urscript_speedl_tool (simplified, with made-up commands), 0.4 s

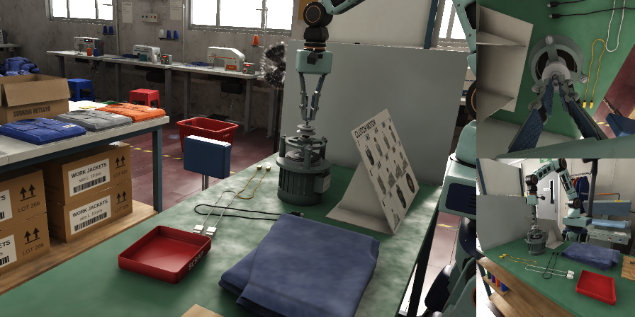R 224 245 1238, 0 100 0, -100 0 -4, 12. Base. Camera 520, 1 31 95, 100 -5 0

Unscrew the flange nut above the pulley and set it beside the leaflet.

speedl(in_tool([-0.090, -0.104, -0.039, -0.01, -0.01, 0.46]), a=5)
rq_move(255)
set_base([0.000, 0.000, 0.000])
